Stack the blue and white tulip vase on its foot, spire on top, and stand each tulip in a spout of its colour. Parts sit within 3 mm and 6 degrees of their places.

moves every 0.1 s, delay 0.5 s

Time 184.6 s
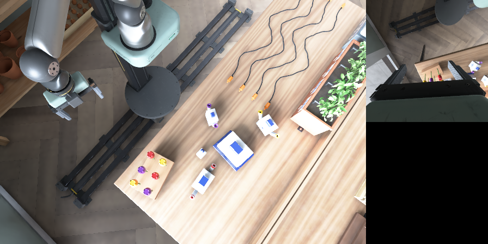C574 R424676313503600493579502561110e446593401

hold
R500500500500499501500
R501500499500497501500
R505502498500494502500
R511505495500490504500
R519508492500487506500
R526511488500485507500
R531514486500484507500
R533516485500483507500
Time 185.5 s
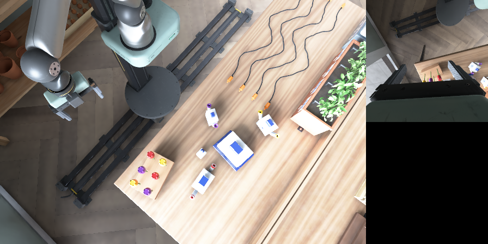C574 R425677312502600493576503565110e446593401

R533517484500483507500
R534517483500484507500
R535517483500484507500
R534518482499484507476
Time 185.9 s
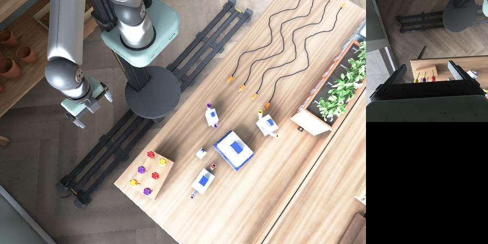C574 R438682307492599493556510582110e448594397

R534518482499484507500
R534518482500484507500
R534519482500484508500e510511474
R534519482499484507500
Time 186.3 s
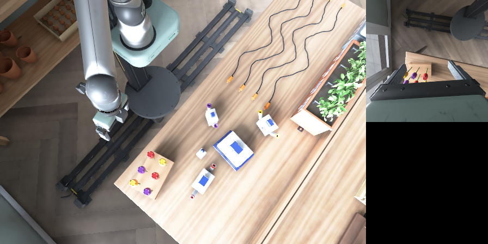C574 R451689300484598491535514593110e451596388

R534519482499484507500
R534519481500484507500
R534520481500484507500
R533520481499484507500
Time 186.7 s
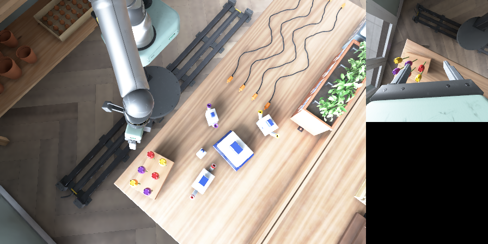C574 R468699291475596485506517598086e455600377

R534520482499484507500
R534520481500484508500e519521478
R533520481499484508500
R533520481499484507500
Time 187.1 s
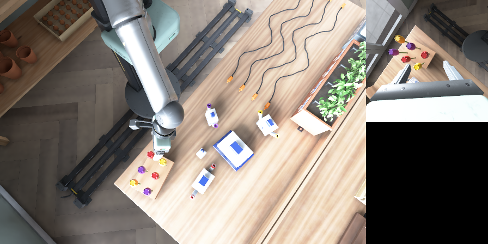C574 R481706283470593479483517597086e463607366

R534520481500484507500
R534520481500484508500
R534520481499484508500
R534520481499484507500
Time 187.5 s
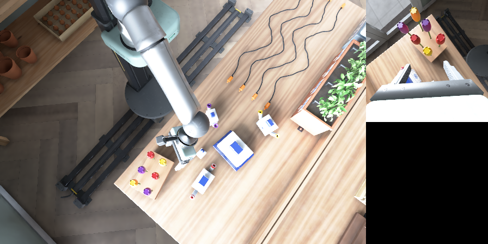C574 R496715274466589470457514589086e472617356

R531520482499485506500e518527487
R527518485499487506500
R520513489500490505500
R513509493500494503500
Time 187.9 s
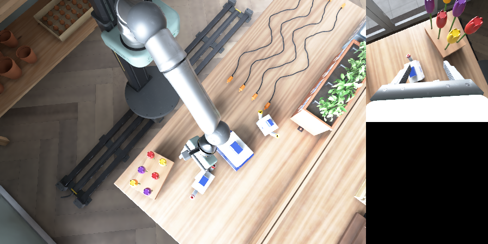C574 R513725265464584460433506574086e483628349

R506504496499497501500
hold
hold
hold
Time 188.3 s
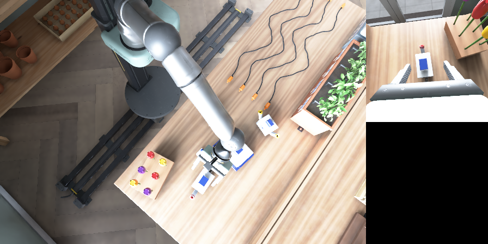C574 R524732259464581454421500561086e491640344

R499501499
R498505498
R496510497
R494519495501500500500
R492527493
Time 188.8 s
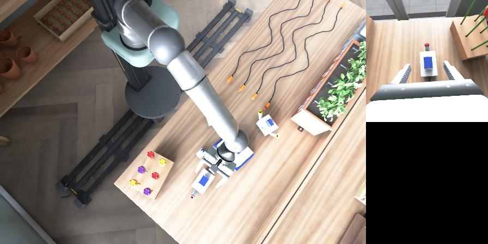C574 R525733258465581453420500560086e492641344

R493527492
R495523494
R496517495
R497513497
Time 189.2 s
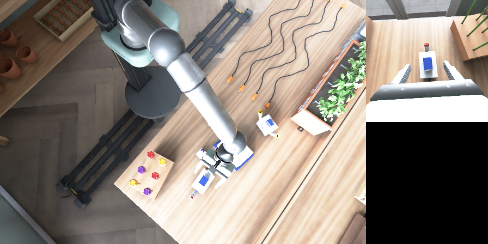C574 R523740256465581453420499560086e492644342

R499509498
R499506499e497505496
hold
R499500499
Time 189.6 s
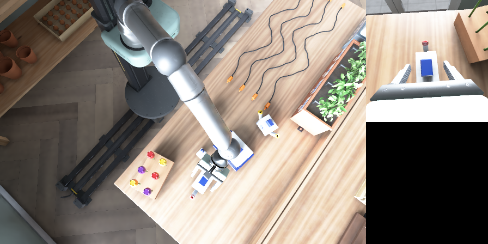C574 R520749254465581453420499560086e493650339

hold
R501500500500500499460
R501500500500500499460
R500500500500500500460
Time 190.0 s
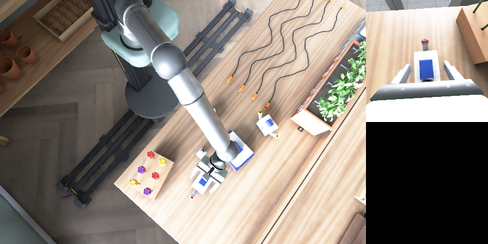C574 R520751253465581453420499560086e493653338

R500500500500500501490
R500497500500500500490
R500492500500500500490
R502487501499498500500
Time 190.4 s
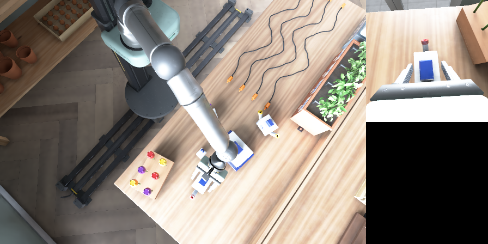C574 R520751253465581453420500560055e492652338

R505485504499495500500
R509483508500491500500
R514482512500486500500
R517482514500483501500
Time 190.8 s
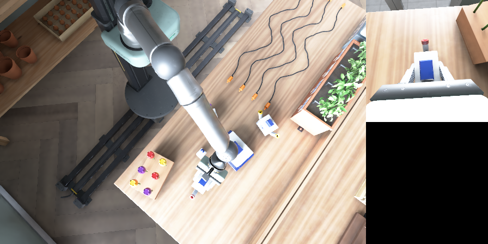C574 R520749253465581453420500559056e492652338

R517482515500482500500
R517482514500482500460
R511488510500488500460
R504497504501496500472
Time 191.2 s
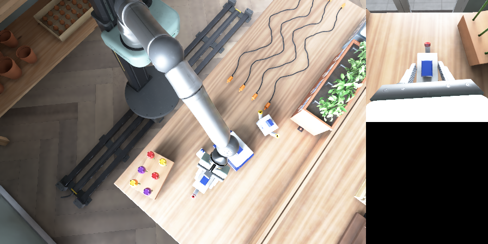C574 R525741257474581447410500545050e491643342

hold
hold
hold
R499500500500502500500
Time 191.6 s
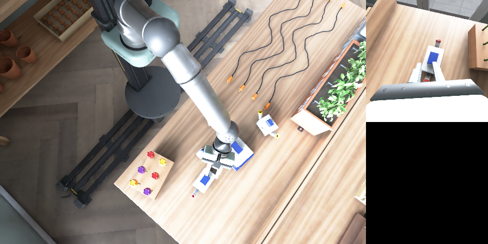C574 R531735262486581443403500524001e489634347

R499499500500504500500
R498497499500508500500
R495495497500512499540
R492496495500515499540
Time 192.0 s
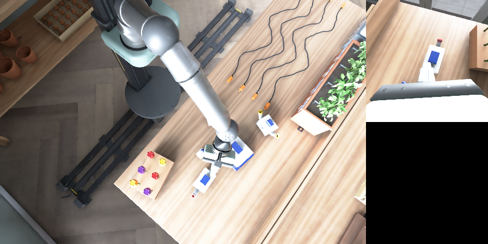C574 R531736262485581443403500525000e489634347

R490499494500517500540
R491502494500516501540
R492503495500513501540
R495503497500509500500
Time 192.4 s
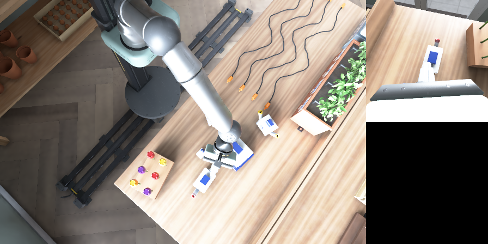C574 R530734261479581445407501536006e490635347

R498502498500506500500
R499501499
hold
hold
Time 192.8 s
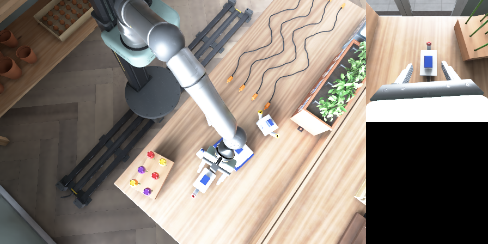C574 R525735259466581453419500558086e493640345

hold
R499504499
R497510497
R495518495499500501500
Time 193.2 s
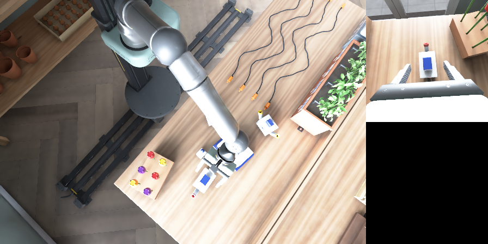C574 R525735259464581454421500561086e494642344

R494524493
R496523493e500516491
R496520494
R496515496
R498512498
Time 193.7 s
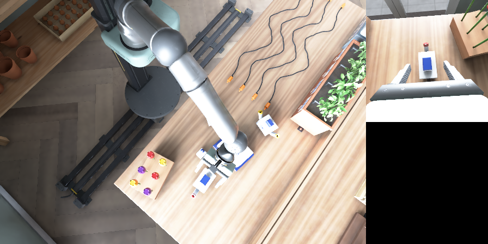C574 R524738258464581454421500561086e494645343

R499508498
R499505498
hold
hold
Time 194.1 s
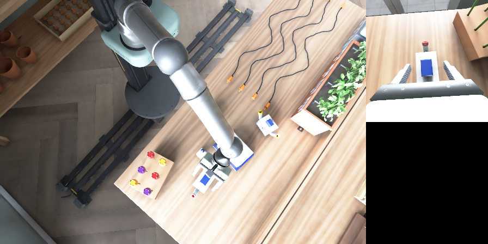C574 R522748255463580453421500561086e495651340

R500500500500500500460
R500500500500500500460
R500500500500500500460
R500500500500501500460
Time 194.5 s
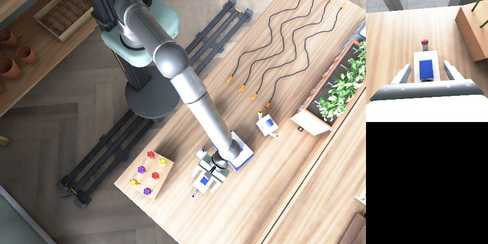C574 R521751254464580453421500561086e495653339

R500500500500501500490
R501500500500500500490
R501500500500500500490
hold
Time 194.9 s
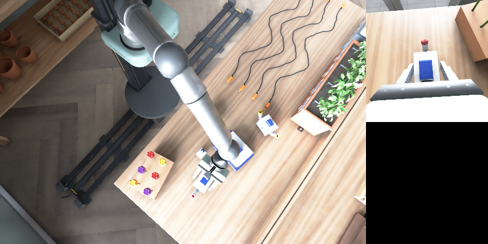C574 R521751254464580453421500561055e495653339

R500500500
hold
hold
hold
R500495501500499499500
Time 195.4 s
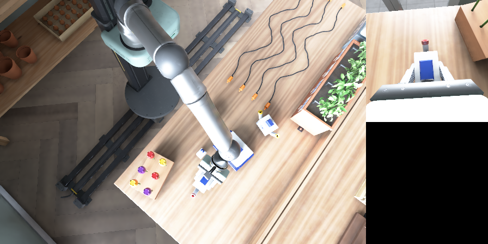C574 R521751254463580453421499562056e495653339

R500490501500498499500
R503486502500496499500
R508486506501492500500
R512484509501488500500
R515482512500484500500
R516481513500482500500
